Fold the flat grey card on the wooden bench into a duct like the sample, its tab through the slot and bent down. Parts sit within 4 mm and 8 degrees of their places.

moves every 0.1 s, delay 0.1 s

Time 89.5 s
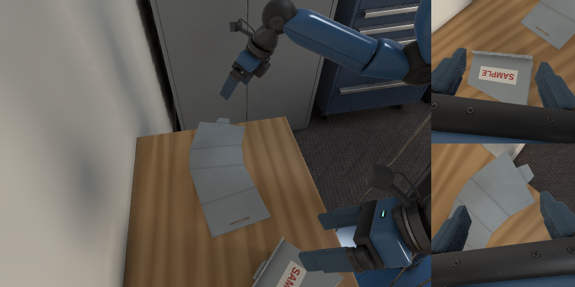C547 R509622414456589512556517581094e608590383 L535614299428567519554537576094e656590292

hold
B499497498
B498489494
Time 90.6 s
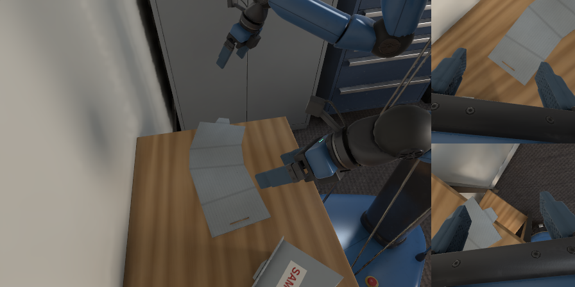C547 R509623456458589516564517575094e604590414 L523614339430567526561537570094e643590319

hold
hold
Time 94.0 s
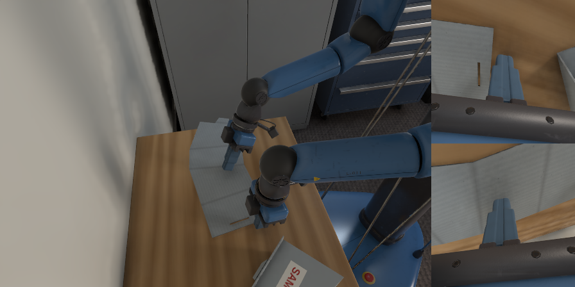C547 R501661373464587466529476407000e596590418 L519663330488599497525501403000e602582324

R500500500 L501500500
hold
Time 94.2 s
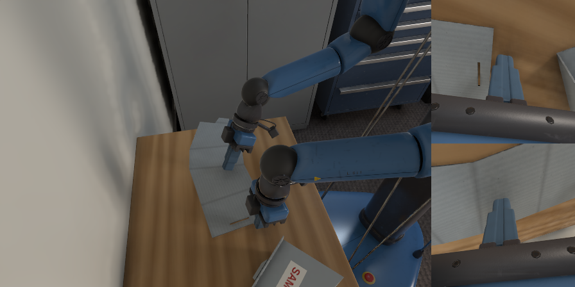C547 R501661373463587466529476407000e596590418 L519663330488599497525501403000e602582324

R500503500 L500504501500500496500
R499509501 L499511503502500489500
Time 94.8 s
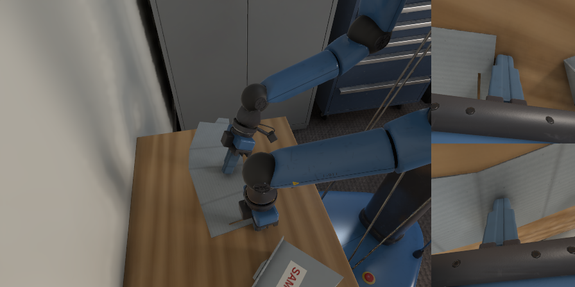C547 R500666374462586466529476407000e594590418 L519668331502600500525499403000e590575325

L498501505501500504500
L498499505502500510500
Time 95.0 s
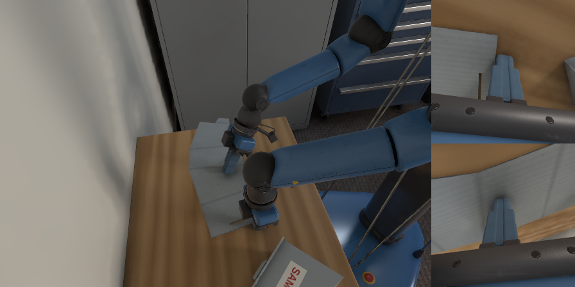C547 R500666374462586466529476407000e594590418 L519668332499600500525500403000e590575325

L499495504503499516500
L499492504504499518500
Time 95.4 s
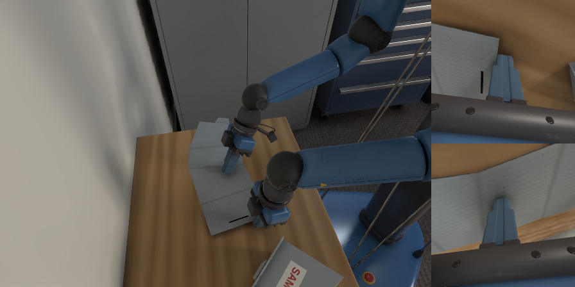C547 R500666374462586466529476407000e594590418 L519666333479598504526510404000e605583323

L496484508509497517500
L495482511510496516500
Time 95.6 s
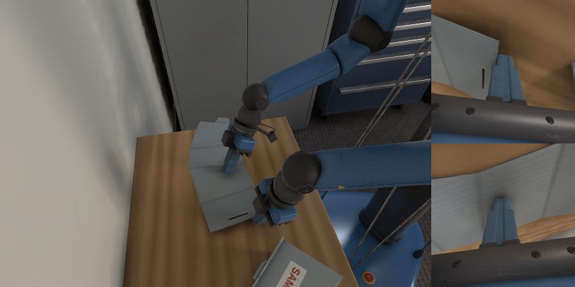C547 R500666374462586466529476407000e594590418 L518662334464593510526521406000e616587322

L494481516511495513500
L492480522513495510500
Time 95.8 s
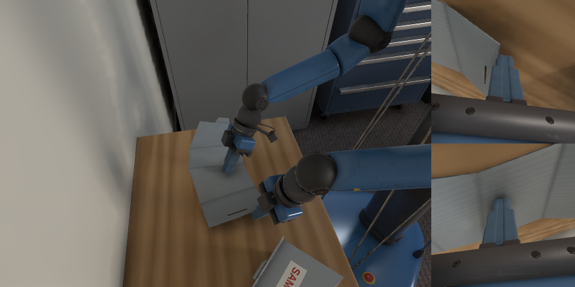C547 R500666374462586466529476407000e594590418 L517658336456589514527528408000e619588322

L491481528512497507500
L490485531507499504500
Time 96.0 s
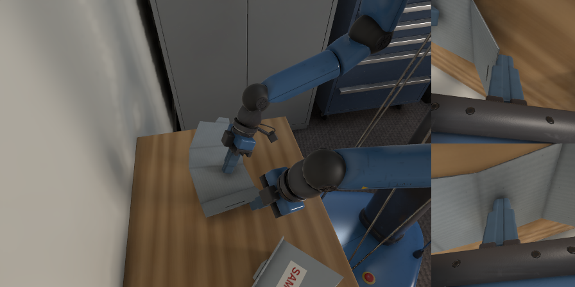C547 R500666374462586466529477407000e594590418 L516654340450584521528538412000e623588321

L489488530503500502500
L489492529
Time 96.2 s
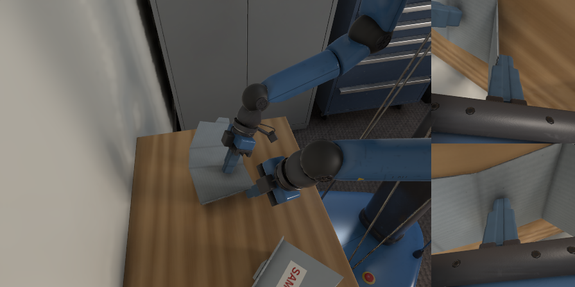C547 R500666374462586466529476407000e594590418 L514651347448582524527542414000e623588322

L490496528
L490500528
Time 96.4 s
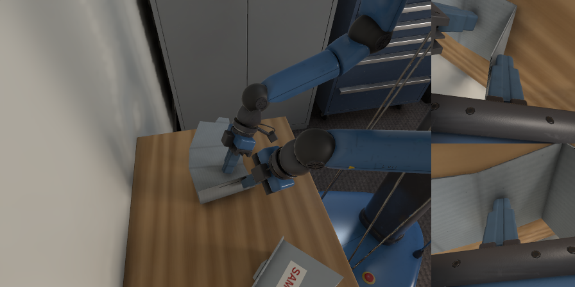C547 R500666374462586466529476407000e594590418 L511649355448582524527543414000e619587325

L497502516500499502500
L509501493499497506500
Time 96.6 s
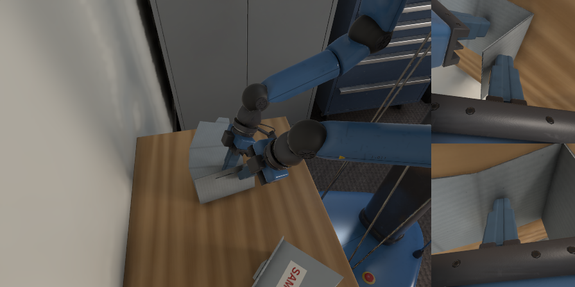C547 R500666374462586466529476407000e594590418 L510650359447582524527543414000e617587326

L519501477498496508500
L524504473497496509500
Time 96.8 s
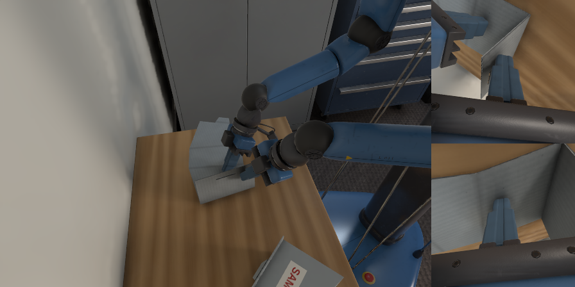C547 R500666374462586466529476407000e595590418 L514650355441578521528543414000e625589324

L524509476497496509500
L522516480498496508500
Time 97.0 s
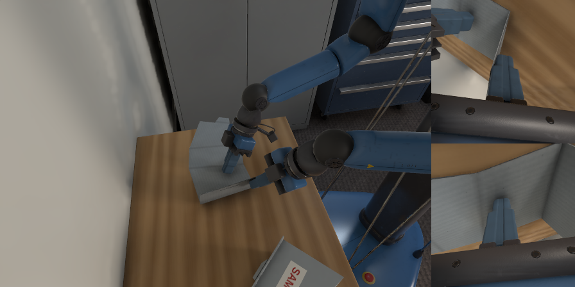C547 R500666374462586466529476407000e594590418 L520652349435574517527543414000e633590322

R501501499 L521519488497496507500
R501495499 L522516502496495508500
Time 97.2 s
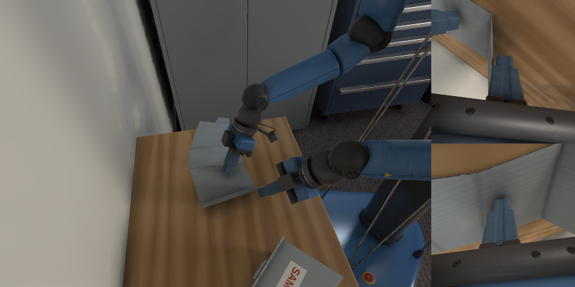C547 R500666374462586466529476407000e594590418 L523655346432572515527543414000e636590321

R502489505500501498536 L518511515495495509500
R505485522503505496500 L505504525496498508500
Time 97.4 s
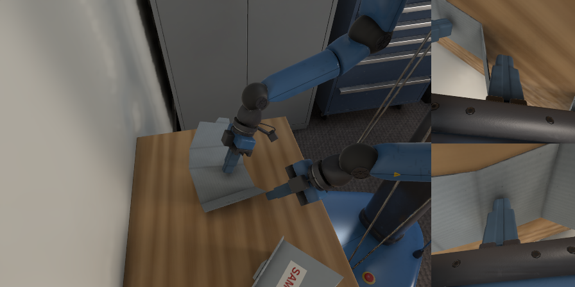C547 R501663375463587466528476407000e595590418 L529659349426567508528542414000e642590319

R507486538505508494500 L492500531497500507500
R508489544505509493500 L484499533497501505500
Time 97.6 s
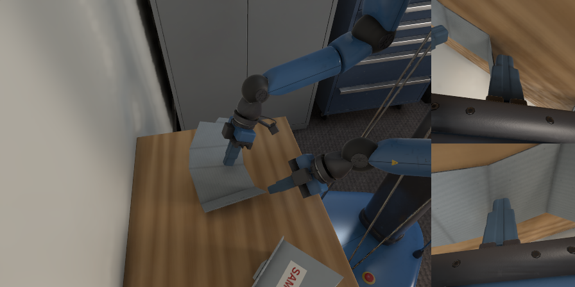C547 R503660382465589472522478405000e598590419 L527659356422562507525541413000e639590321

R508492545506510493500 L482500531498501503500
R508495546507510492500 L481501525499501502500
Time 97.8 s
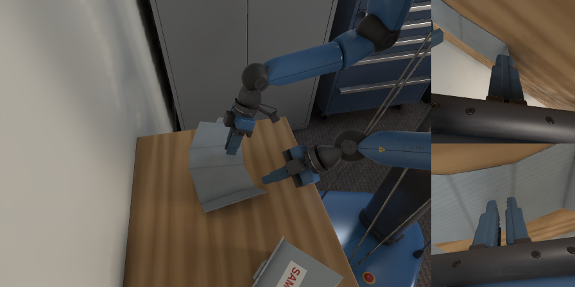C547 R504658390467591476516480403021e600590419 L524659361421561506524540412000e636590322

R508498546506510492500 L481503518
R509501546506510493500 L480506507500501501500
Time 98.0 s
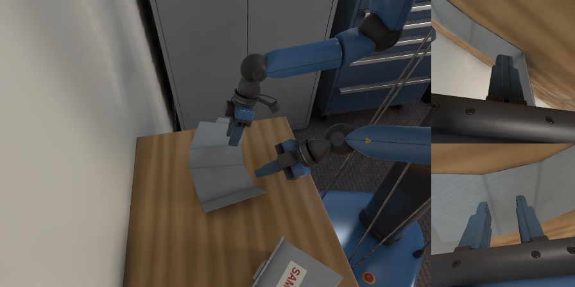C547 R506658402472595484505484401036e601590419 L519659367420560506523540411000e628589327

R509504547507510493500 L482508499500501501500
R509507546507510492500 L491505498
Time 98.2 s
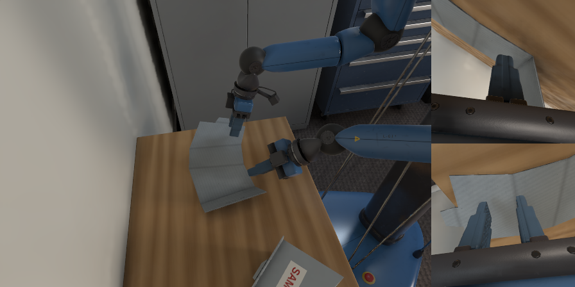C547 R509658412476597490497489401036e602590419 L515661367419559507522540411000e624588329

R509509545507510492500 L498501499
R509512545507510493500
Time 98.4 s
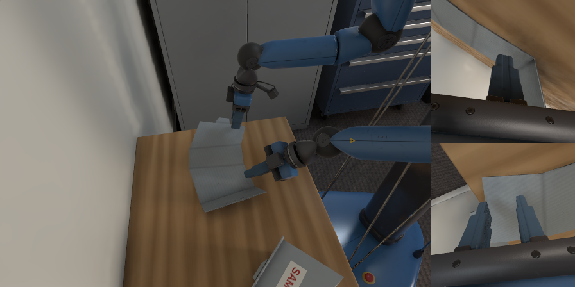C547 R511660422482598496489494401036e600590418 L514661367420559507522540411000e623588329

R508512539506509494500
R505508522503505496500
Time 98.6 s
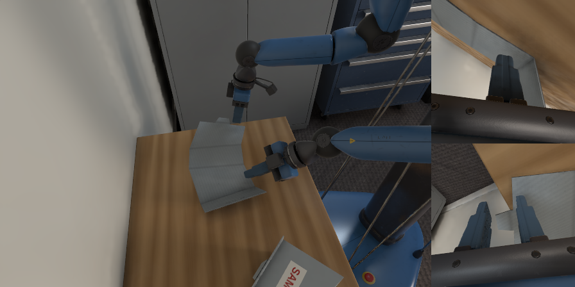C547 R512663429485599500483498401036e599590418 L514661367420559507522540411000e623588329

hold
hold
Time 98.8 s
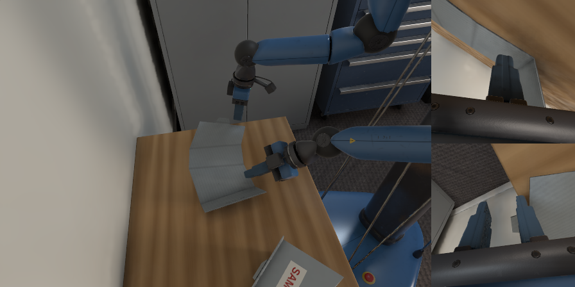C547 R513664433488599502481499402036e598590419 L514661367420559507522540411000e623588329

R499505498501500492500 L497504500
R499511497500501485500 L494508500500501500500
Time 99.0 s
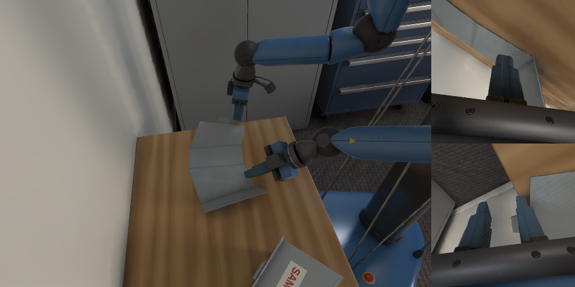C547 R513665432492600502481501402036e595590419 L514662367420559507522540411000e622588330

R498510497500501489500 L494509500
R498507497500500496500 L497508500
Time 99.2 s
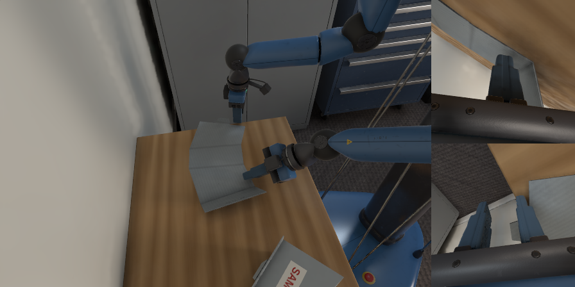C547 R513667432502600502480502402036e589590420 L513664367420559508521540411000e620587331

R500503495 L500504500
R500501493500500502500
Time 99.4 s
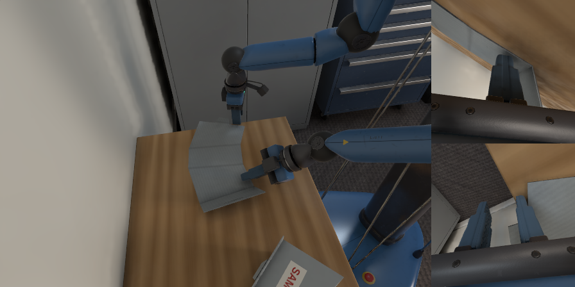C547 R512668431502600502480502402036e588590420 L512664367419559508521540411000e619587331

R500499494501500507500
R500496496502499514500
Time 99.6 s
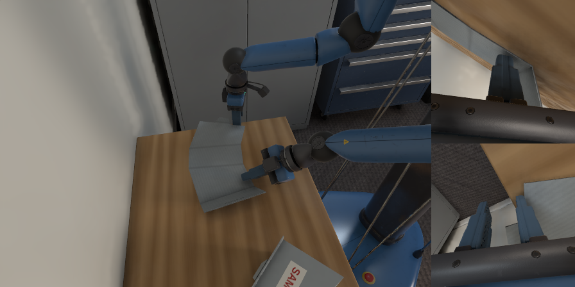C547 R512668430498600503480503402035e591590419 L512665367419558508521540411000e619587331

R500493497503499517500 L501503500
R500491496503500518500
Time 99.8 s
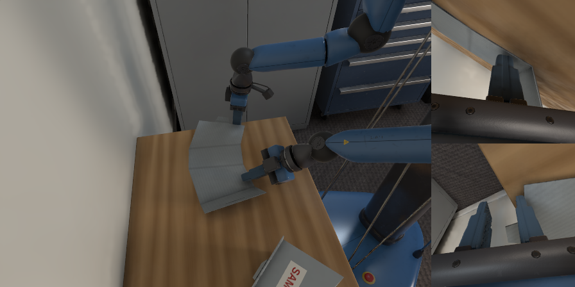C547 R512666430485599506480503402035e598590419 L512665367419559507521540411000e619587331

R500489495502500517500
R500487494500500515500
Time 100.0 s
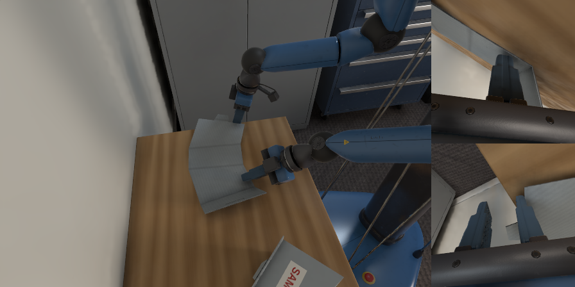C547 R512665430476597508479503402035e602590418 L512665367419558507521540411000e619587331

R500483492498499512500
R499480488496497509500
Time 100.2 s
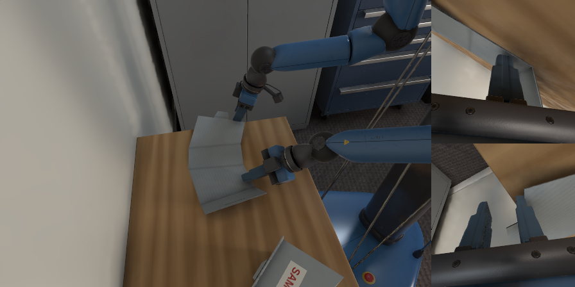C547 R512660428464593508479501402035e611589418 L512665367419559507521540411000e619587331

R499478482492494506500
R499478477488491504500
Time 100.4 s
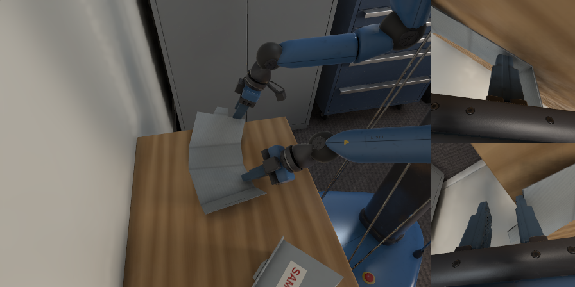C547 R512657426460591505481497402035e613589418 L512665366419558507521540411000e619587331

R498482474486489502500
R497487473486487501500
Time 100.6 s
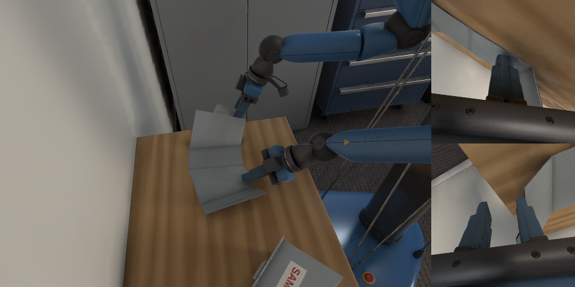C547 R512652421458590494488487402036e615588417 L512665366419558507521540411000e619587331

R496493476486487501500
R495499481486489502500
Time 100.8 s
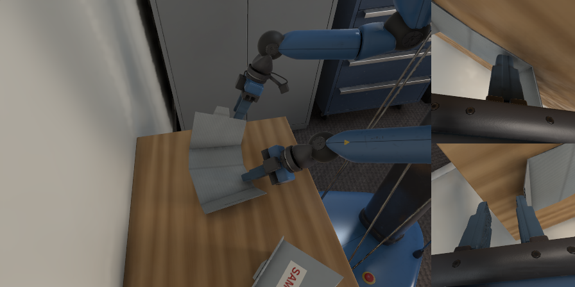C547 R511650415458589480498477403036e614589416 L512665367419558507521540411000e619587331

R494508486488493504500
R493516490491496505500
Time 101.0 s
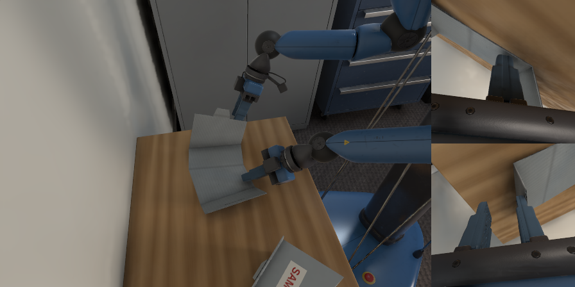C547 R510651411458584467506466406036e612589416 L512665367419559507521540411000e619587331

R493521494495499504500
R494521497498502503500
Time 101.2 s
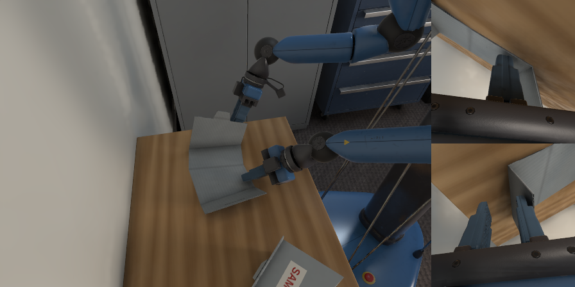C547 R508655410456581462509462408036e610589416 L512665367419558507521540411000e619587331

R496507497500501502500
R499491495502497502500
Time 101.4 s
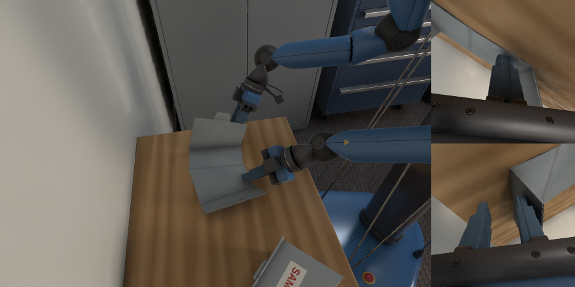C547 R508658409454581463508462408036e610589416 L512665367419559507521540411000e619587331

R500481490504494502500
R500478484505492502500
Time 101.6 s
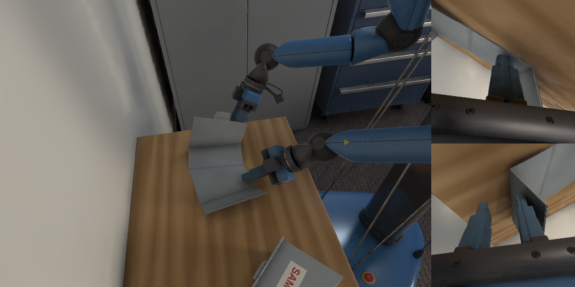C547 R507655408454581463512464407036e610589416 L512665367419559507521540411000e619587331

R499478480506492502500
R499480478507492503500
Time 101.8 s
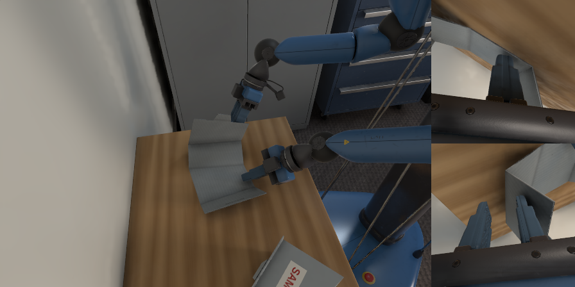C547 R507649403455582464519470407036e612589417 L512665367419558507521540411000e619587331

R499483473508492503500
R499486469509491503500
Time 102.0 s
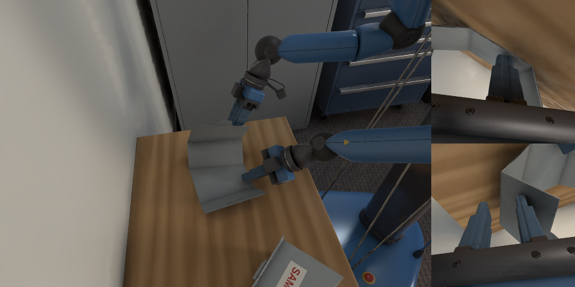C547 R507645397455583467526476406036e613589419 L512665367419558508521540411000e619587331

R499491467510490502500
R499495467511491501500
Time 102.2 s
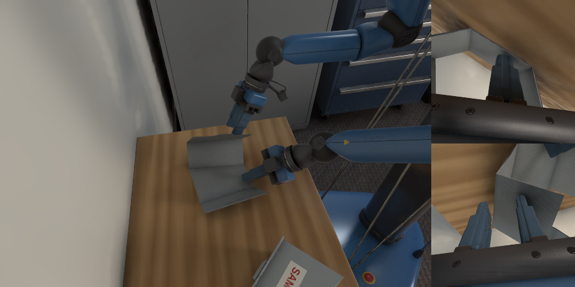C547 R507643392456584469531482407036e612589420 L512665367419558508521540411000e619587331

R499500469511493500500
R499504472511495499500
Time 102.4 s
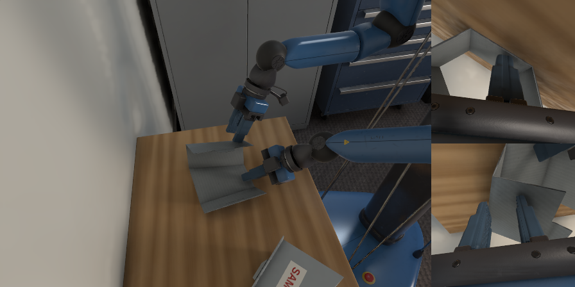C547 R507642385457587474537491408036e609589422 L512665367419558508521540411000e619587331

R500507474510496499500
R500509477509497499500
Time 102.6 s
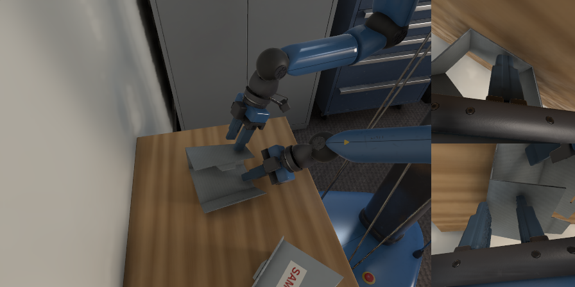C547 R507643379459589480540498408036e605590422 L512665367419558508521540411000e619587331

R500507487505498500500
R500503496502499500500
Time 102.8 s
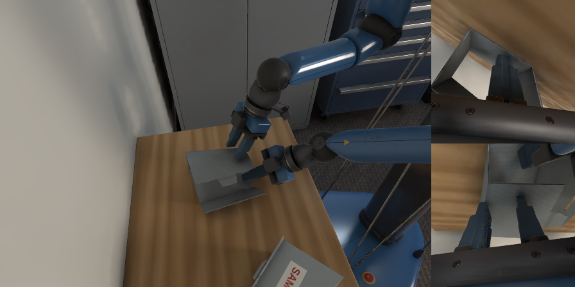C547 R507645374460590485542504409036e601590421 L512665367419559508521540411000e619587331

hold
hold
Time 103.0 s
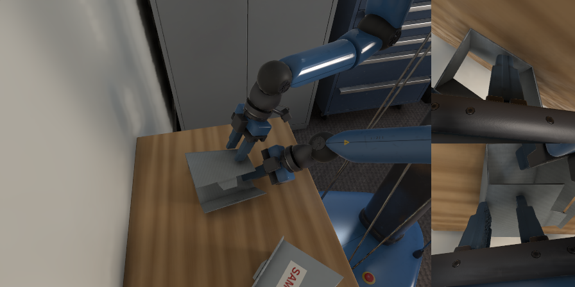C547 R507645374460590486542505409036e600590420 L512665367419558508521540411000e619587331

R500500501499500500497
R500500502499501500500
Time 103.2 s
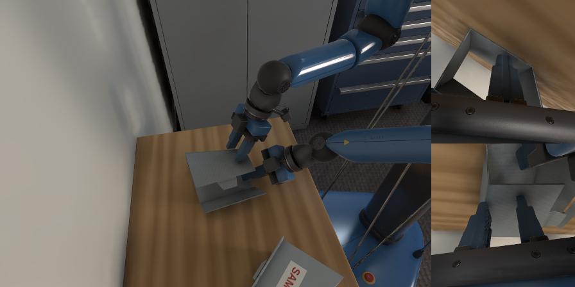C547 R507645374460590486542504409036e600590420 L512665367419558508521540411000e619587331

hold
R500501501
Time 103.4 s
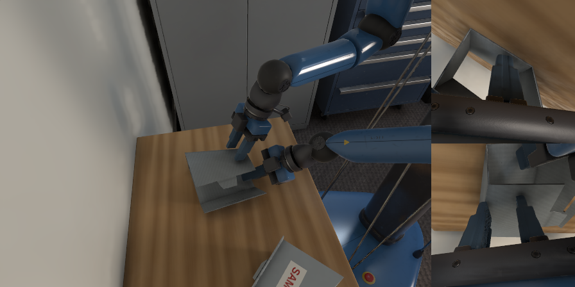C547 R507645374459590485541504409033e601590421 L512665367419558508521540411000e619587331

R500503501500500499500
R500505501499500498500 L501502500
